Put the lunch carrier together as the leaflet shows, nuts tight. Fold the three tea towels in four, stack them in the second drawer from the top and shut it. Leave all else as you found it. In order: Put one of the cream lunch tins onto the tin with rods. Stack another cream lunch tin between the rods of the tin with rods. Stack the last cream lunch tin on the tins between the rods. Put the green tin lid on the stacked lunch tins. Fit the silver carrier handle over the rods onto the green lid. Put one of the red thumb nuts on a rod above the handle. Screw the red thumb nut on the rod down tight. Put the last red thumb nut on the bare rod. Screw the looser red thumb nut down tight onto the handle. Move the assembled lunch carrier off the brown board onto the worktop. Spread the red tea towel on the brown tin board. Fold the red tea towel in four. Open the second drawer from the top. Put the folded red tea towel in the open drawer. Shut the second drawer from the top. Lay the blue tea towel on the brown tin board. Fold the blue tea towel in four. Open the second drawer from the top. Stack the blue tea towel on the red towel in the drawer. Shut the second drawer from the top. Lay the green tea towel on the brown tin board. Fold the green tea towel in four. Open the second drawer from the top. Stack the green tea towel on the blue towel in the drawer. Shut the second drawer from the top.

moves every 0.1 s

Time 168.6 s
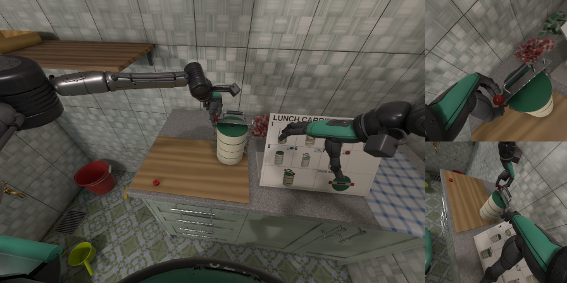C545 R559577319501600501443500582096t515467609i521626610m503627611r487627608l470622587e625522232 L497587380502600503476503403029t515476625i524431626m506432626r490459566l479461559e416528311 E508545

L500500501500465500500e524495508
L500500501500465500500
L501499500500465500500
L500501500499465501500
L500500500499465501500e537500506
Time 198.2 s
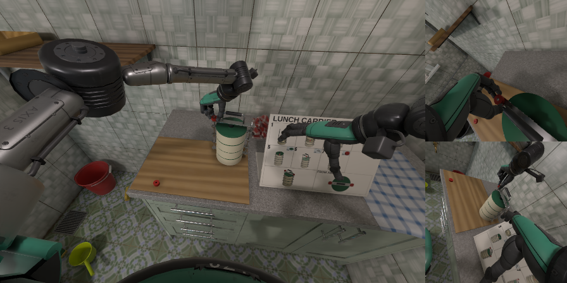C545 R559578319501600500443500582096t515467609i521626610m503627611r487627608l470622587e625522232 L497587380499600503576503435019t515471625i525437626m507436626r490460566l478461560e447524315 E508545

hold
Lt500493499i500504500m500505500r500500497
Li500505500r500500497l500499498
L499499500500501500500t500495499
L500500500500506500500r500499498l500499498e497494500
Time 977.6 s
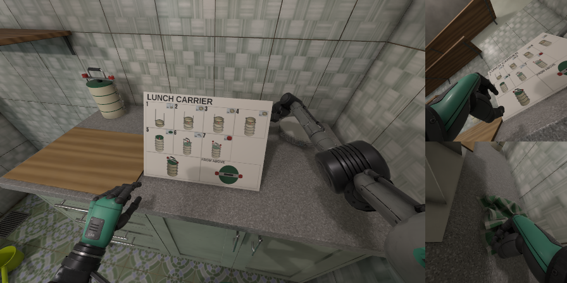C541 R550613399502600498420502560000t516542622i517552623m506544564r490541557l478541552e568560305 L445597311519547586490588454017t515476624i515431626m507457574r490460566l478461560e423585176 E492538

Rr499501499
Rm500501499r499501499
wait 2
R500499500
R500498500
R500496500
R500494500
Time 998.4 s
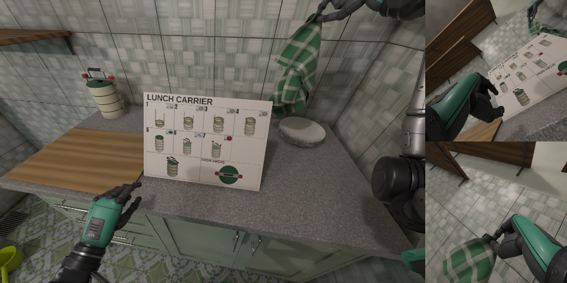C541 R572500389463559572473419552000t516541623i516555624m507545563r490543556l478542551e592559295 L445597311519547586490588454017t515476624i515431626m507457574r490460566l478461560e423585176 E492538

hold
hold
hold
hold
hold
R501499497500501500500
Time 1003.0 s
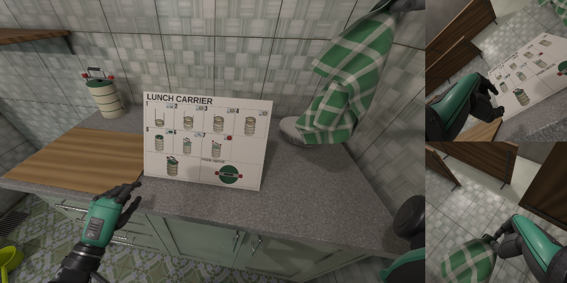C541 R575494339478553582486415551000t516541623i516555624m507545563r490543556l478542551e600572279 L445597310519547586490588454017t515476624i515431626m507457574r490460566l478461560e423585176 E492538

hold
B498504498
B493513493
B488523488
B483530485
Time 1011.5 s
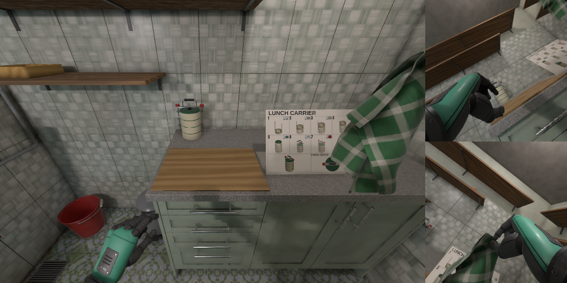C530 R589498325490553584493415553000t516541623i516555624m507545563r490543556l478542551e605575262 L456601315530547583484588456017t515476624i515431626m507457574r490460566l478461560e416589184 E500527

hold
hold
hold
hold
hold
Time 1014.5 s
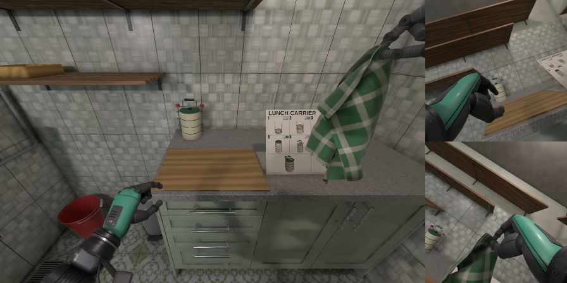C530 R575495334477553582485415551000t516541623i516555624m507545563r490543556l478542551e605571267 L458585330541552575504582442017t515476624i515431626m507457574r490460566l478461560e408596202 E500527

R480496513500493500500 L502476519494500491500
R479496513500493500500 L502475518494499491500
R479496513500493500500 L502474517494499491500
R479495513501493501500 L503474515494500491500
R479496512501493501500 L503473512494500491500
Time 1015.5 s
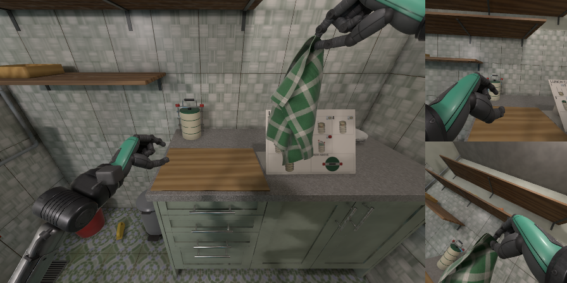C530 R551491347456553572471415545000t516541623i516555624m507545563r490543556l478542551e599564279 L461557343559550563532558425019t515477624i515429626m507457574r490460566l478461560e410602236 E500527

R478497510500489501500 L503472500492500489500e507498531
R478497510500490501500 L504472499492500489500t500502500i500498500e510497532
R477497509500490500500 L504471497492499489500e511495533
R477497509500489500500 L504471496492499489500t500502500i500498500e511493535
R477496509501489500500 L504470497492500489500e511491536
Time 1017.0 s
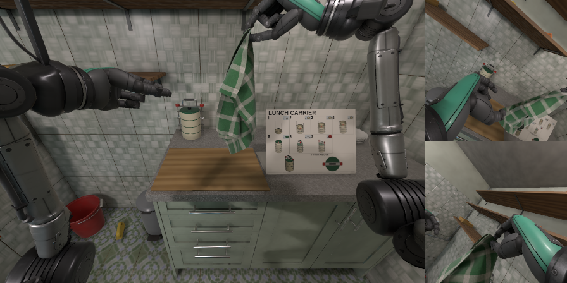C530 R519487360426553541453415526000t516541623i516555624m507545563r490543556l478542551e578554296 L468514339582531549552500414028t515483624i515423625m506457574r490460566l478461560e425583283 E500527

L500498499500500500500
hold
hold
hold
L500500500
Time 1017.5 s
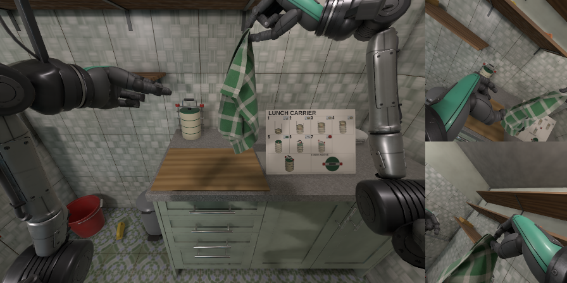C530 R519487360426553541453415525000t516541623i516555624m507545563r490543556l478542551e578555296 L468514339582531549552500414028t515483624i515423625m506457574r490460566l478461560e424583284 E500527

hold
L499500501
hold
L500500500
hold
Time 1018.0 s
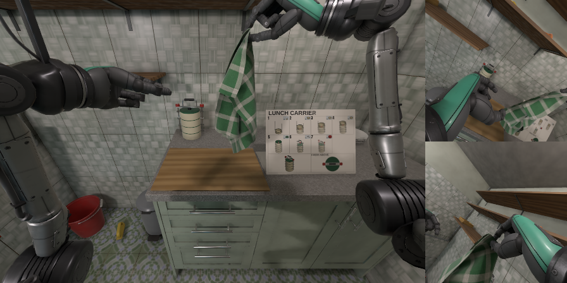C530 R519487360426553541453415525000t516541623i516555624m507545563r490543556l478542551e578555296 L468514339582531549552500414028t515483624i515423625m506457574r490460566l478461560e424583283 E500527

hold
hold
hold
hold
hold
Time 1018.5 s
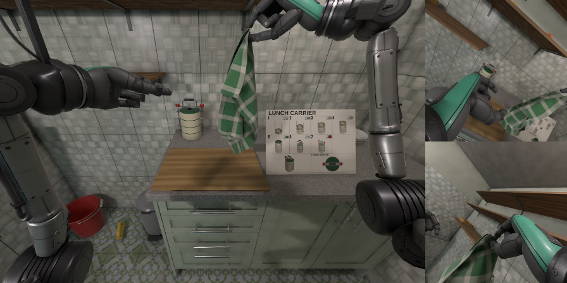C530 R519487360426553541453415525000t516541623i516555624m507545563r490543556l478542551e578555296 L468514339582531549552500414028t515483624i515423625m506457574r490460566l478461560e424583283 E500527

hold
hold
hold
hold
hold
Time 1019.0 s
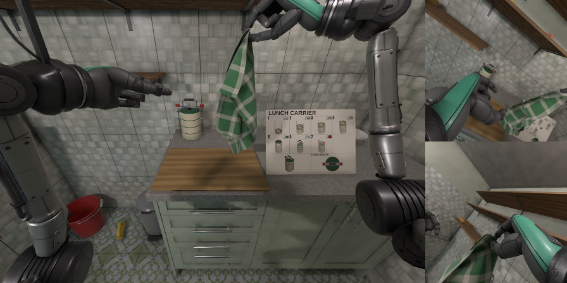C530 R519487360426553541453415525000t516541623i516555624m507545563r490543556l478542551e578555296 L468514339582531549552500414028t515483624i515423625m506457574r490460566l478461560e424583283 E500527

hold
hold
hold
hold
hold
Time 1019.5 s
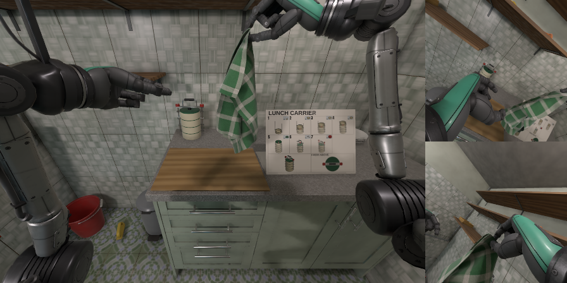C530 R519487360426553541453415525000t516541623i516555624m507545563r490543556l478542551e578555296 L468514339582531549552500414028t515483624i515423625m506457574r490460566l478461560e424583283 E500527

hold
hold
hold
hold
hold
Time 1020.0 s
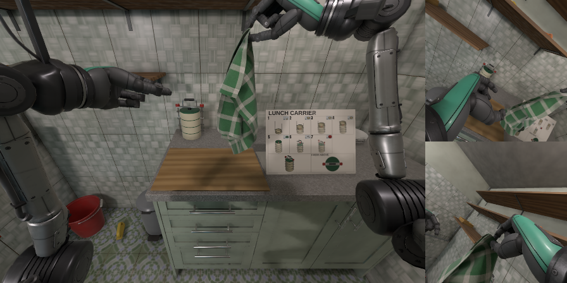C530 R519487360426553541453415525000t516541623i516555624m507545563r490543556l478542551e578555296 L468514339582531549552500414028t515483624i515423625m506457574r490460566l478461560e424583283 E500527

hold
hold
hold
hold
hold
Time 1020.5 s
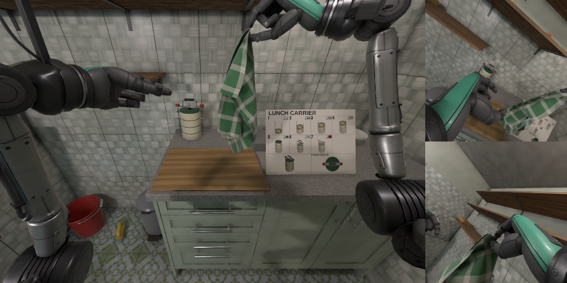C530 R519487360426553541453415525000t516541623i516555624m507545563r490543556l478542551e578555296 L468514339582531549552500414028t515483624i515423625m506457574r490460566l478461560e424583283 E500527

hold
hold
hold
hold
hold
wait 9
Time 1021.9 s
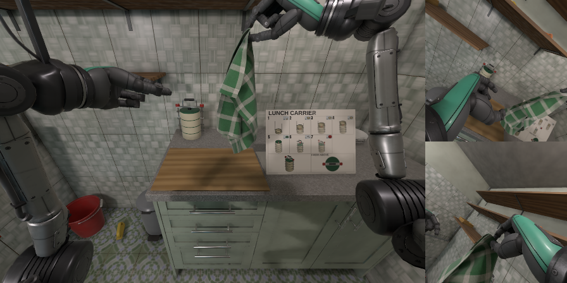C530 R519487360426553541453415525000t516541623i516555624m507545563r490543556l478542551e578555296 L468514339582531549552500414028t515483624i515423625m506457574r490460566l478461560e424583283 E500527

hold
hold
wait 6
R498500500 L500500500500499500500
R497499501500501500500 L500500501501498499500
R495499501500503500500 L500501502502496498500
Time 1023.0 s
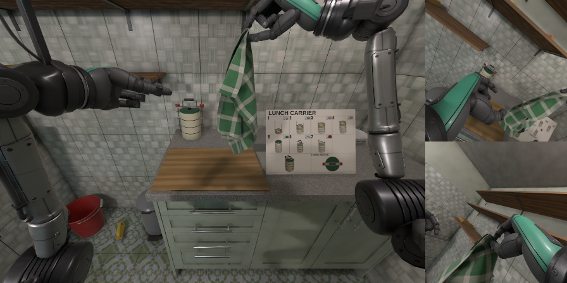C530 R518487360427553542454415526000t516541623i516555624m507545563r490543556l478542551e578555296 L468514340581529551553500415028t515483624i515423625m506457574r490460566l478461560e424583283 E500527

R492499502500505500500 L500501503503495497500
R490499503500507500500 L501501504504494497500
R488499504500508500500 L501501505504493496500
R487498504500509500500 L501501505505492496500
R487498505500509500500 L501501506505492496500t501499500i500501500
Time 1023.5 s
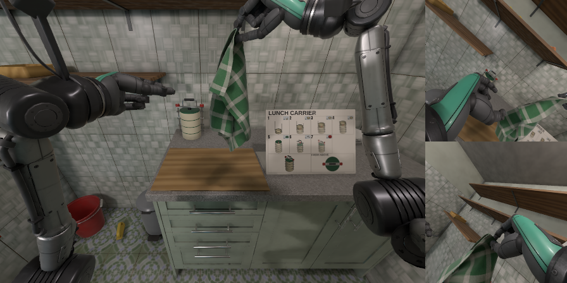C530 R512487363433554552458416533000t516541623i516555624m507545563r490543556l478542551e577555296 L468515343575520563564503423028t515483624i515423625m506457574r490460566l478461560e426587280 E500527

R487498505500509500500 L501501506504492496500
R486499504500509500500 L501501506504492495500t500499500
R486499504500509500500 L501501505505492495500
R487499504501509500500 L501502505505492496500i500501500
R486498504501509500500 L501502506505492496500
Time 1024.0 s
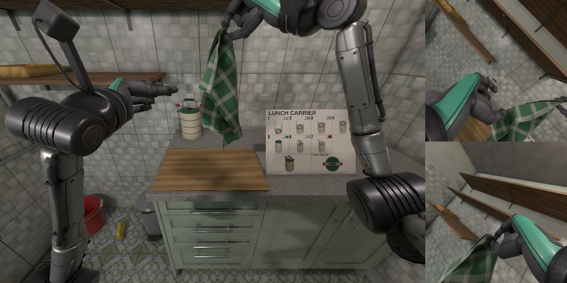C530 R505486366443553562463415539000t516541623i516555624m507545563r490543556l478542551e574554297 L468515347566509575575504434026t515482624i515424625m506457574r490460566l478461560e428591276 E500527

R486498505500509500500 L501502506504492496500e497502496
R486499505500509500500 L501501506504492496500e495500498
R486499505500509500500 L501501506505492496500e495500499
R487499504500509500500 L502502506505492496500e500502499
R487498504500509500500 L501501506504492496500e505502499
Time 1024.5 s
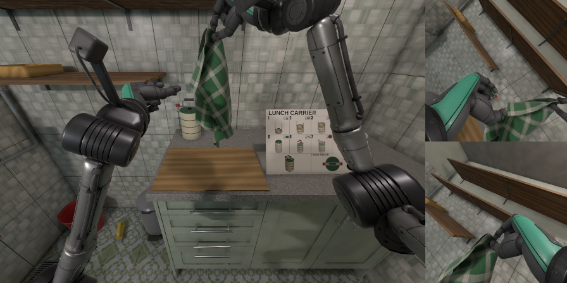C530 R498486369454554571470416545000t516541623i516555624m507545563r490543556l478542551e569551300 L469516350554498584584504446026t515482624i515425625m506457574r490460566l478461560e428592275 E500527

R486498505501509500500 L501501506504492496500t500496500i500505500m500500499r500500499l501500499e507502498
R486498505501509500500e492491503 L502501506505492496500t500499500i500501500m499500500r500499500l501500500e501499500
R487499505500509499500e494488503 L502502507505493496500r500499500e496497504
R488499505500508499500e493488503 L502502506504493495500m500500501r500500501e499497504
R488499504500507500500e492489503 L501502506504493496500
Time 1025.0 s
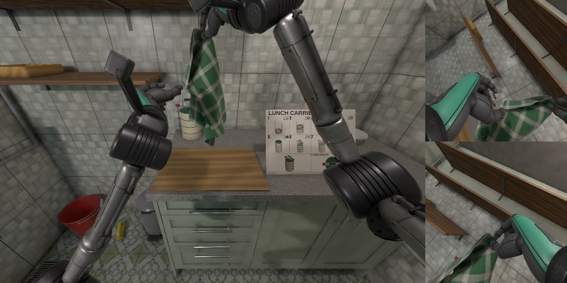C530 R491485372466553577477415548000t516541623i516555624m507545563r490543556l478542551e563547301 L469516354541487590591501459024t515481624i515426625m506457574r490459566l479461560e429592276 E500527

R491499502500506500500e496490502 L501500505503494497500
R494500501500504500500e500492501 L501501503502496498500
R497499501501503500500e502493500 L501500502501497499500
Re502495500
R499500500500500500500
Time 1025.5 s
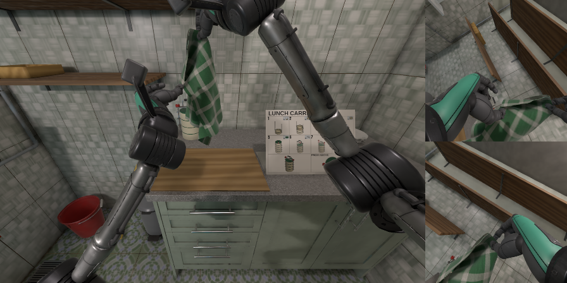C530 R489485373470553580480415549000t516541623i516555624m507545563r490543556l478542551e563543302 L469516356535483592594500465025t515481624i515426625m506457574r490460567l479461560e431592276 E500527

hold
hold
hold
hold
hold
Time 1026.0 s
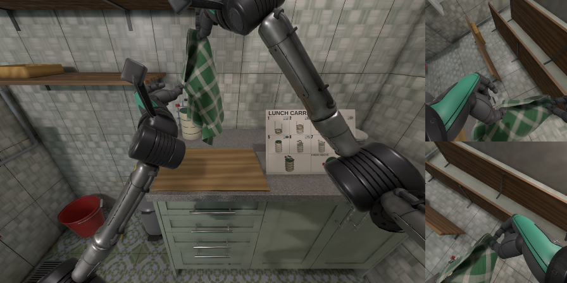C530 R489485373470553579480415549000t516541623i516555624m507545563r490543556l478542551e563543302 L469516356535483592594500465025t515481624i515426625m506457574r490460567l479461560e431592276 E500527

hold
hold
hold
hold
hold
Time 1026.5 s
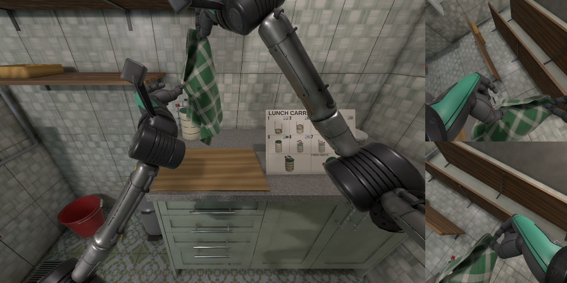C530 R489485373470553579480415549000t516541623i516555624m507545563r490543556l478542551e563543302 L469516356535483592594500465025t515481624i515426625m506457574r490460567l479461560e431592276 E500527

hold
hold
hold
hold
hold
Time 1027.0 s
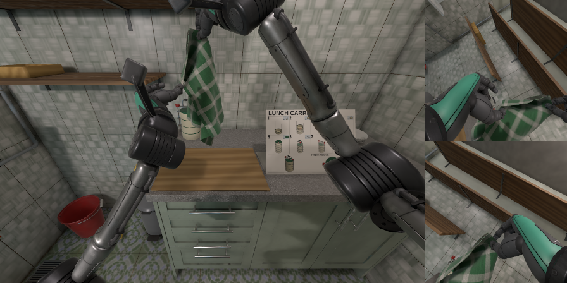C530 R489485373470553579480415549000t516541623i516555624m507545563r490543556l478542551e563543302 L469516356535483592594500465025t515481624i515426625m506457574r490460567l479461560e431592276 E500527

hold
hold
hold
hold
hold
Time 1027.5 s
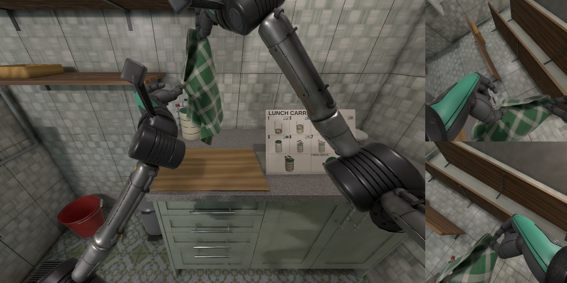C530 R489485373470553579480415549000t516541623i516555624m507545563r490543556l478542551e563543302 L469516356535483592594500465025t515481624i515426625m506457574r490460567l479461560e431592276 E500527

hold
hold
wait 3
L501499501
L502499503t500499500i500501500e496496504
L503499505501499500500e498494506
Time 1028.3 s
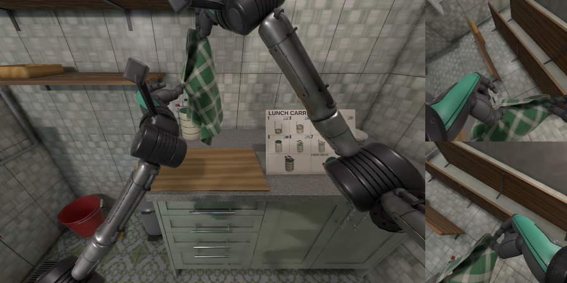C530 R489485373470553579480415549000t516541623i516555624m507545563r490543556l478542551e563543302 L469516357535483592594500465024t515481624i515426625m506457574r490460567l479461560e430591277 E500527

L504498508500497500500e502494508
L506498511500497500500e502490511
L507497513500497500500e498486514
L506497513500496500500t500496499i500505499m500500499r500500499l500500499e501486513
L506497513500496500500t500498500i500502500m500499500l500500499e502486512
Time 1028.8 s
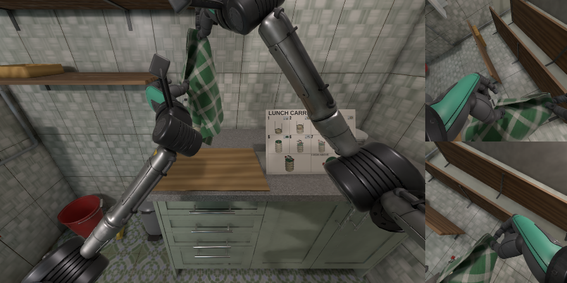C530 R489485373470553579480415549000t516541623i516555624m507545563r490543556l478542551e563543302 L472515363528482594596500471021t515478624i515429625m506457574r490460566l479461559e431585283 E500527

L506497513500496500500t500497500i500503500e504488511
L503498514500496500500t500494499i500506499m500500498r500500498l500500498
L501498514499496500500t500501500i499500500m499500500r500500501l500500501
L499497514500497500500t500497500i500504500m500500499r500500499l501500500
L498498512500497500500t500501501i500498501m500500501r500500501l500500501
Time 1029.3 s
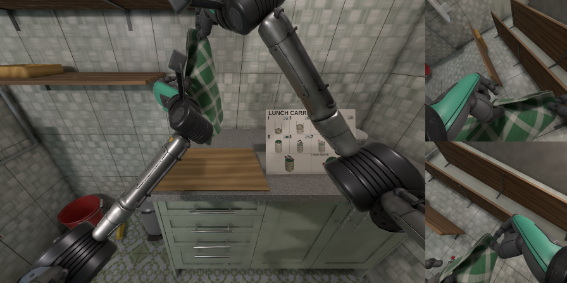C530 R489485373470553579480415549000t516541623i516555624m507545563r490543556l478542551e563543302 L472514371522483596598500478016t515476624i515432625m506456573r490460565l479461559e434581288 E500527

R500499499 L498498510500497500500t500498500i500503500
L498498507t500501500i500499500m500500501
L499499504500499500500
L499500501
hold
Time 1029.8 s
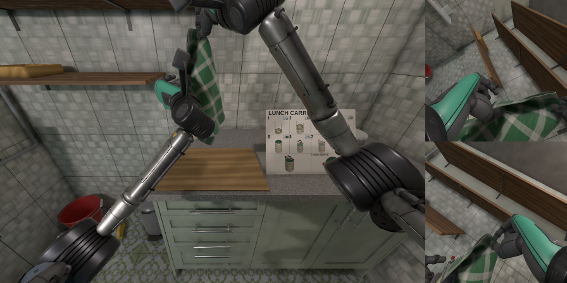C530 R489485373470553579480415549000t516541623i516555624m507545563r490543556l478542551e563543302 L471513373519483597598500481017t515476624i516431625m506456574r490460566l479461559e436579289 E500527

hold
hold
hold
hold
hold
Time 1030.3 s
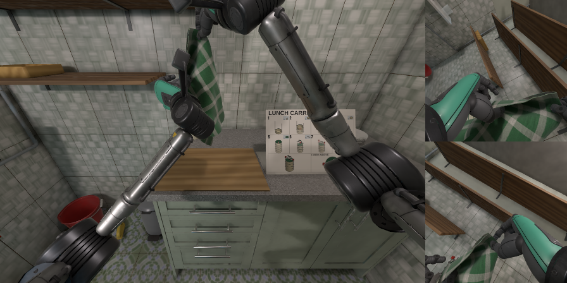C530 R489485373470553579480415549000t516541623i516555624m507545563r490543556l478542551e563543302 L471513373519483597598500481017t515476624i516431625m506456574r490460566l479461559e435579289 E500527

hold
hold
hold
hold
hold
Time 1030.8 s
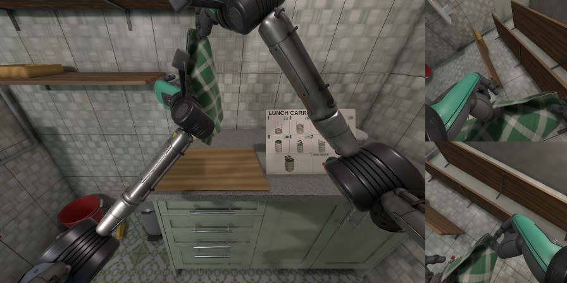C530 R489485373470553579480415549000t516541623i516555624m507545563r490543556l478542551e563543302 L471513373519483597598500481017t515476624i516431625m506456574r490460566l479461559e435579289 E500527

hold
hold
hold
hold
hold
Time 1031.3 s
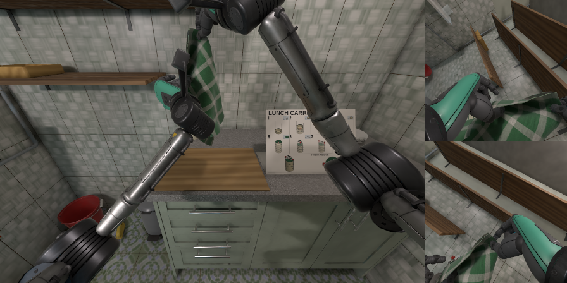C530 R489485373470553579480415549000t516541623i516555624m507545563r490543556l478542551e563543302 L471513373519483597598500481017t515476624i516431625m506456574r490460566l479461559e435579289 E500527

hold
hold
hold
hold
hold
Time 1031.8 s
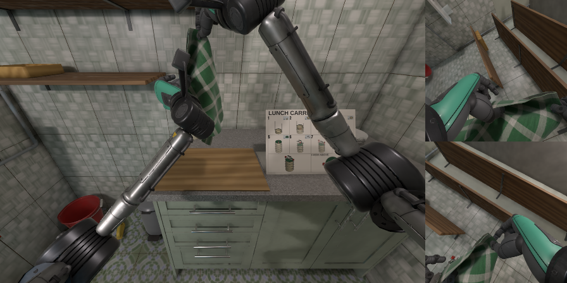C530 R489485373470553579480415549000t516541623i516555624m507545563r490543556l478542551e563543302 L471513373519483597598500481017t515476624i516431625m506456574r490460566l479461559e435579289 E500527

hold
L501499501
L502499501t500496500i500504500
L503499501
L503500501i500504500
L502500500t500497500i500505500
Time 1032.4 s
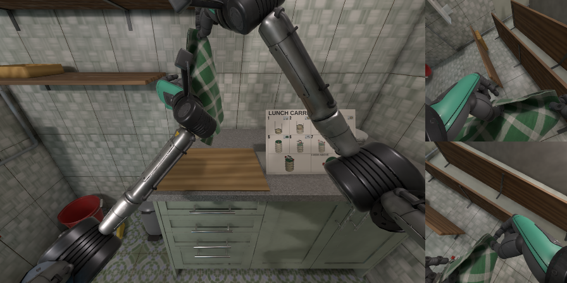C530 R489485373470553579480415549000t516541623i516555624m507545563r490543556l478542551e563543302 L472513374519483597598500481012t515472624i516435625m506456574r490460566l479461559e436579289 E500527

L502499499t500497500
L502499499i500504500
L502500499t500497501
Lt500497500
Lt500499500i500503500
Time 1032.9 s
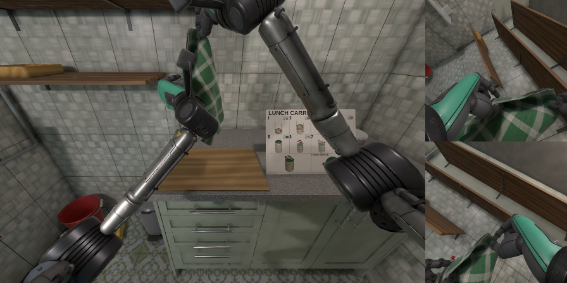C530 R489485373470553579480415549000t516541623i516555624m507545563r490543556l478542551e563543302 L473513374519483597598500481006t515469625i516439625m506456574r490460566l479461559e437579289 E500527

L500499500t500494498i501508498m500500499r500500499l500500499
Lt499496500i500505500m500500501r500500501l501500500
Li500504500
Lt500499501i500502501m500500501r500500501l500500501
Lt500497500i500504500
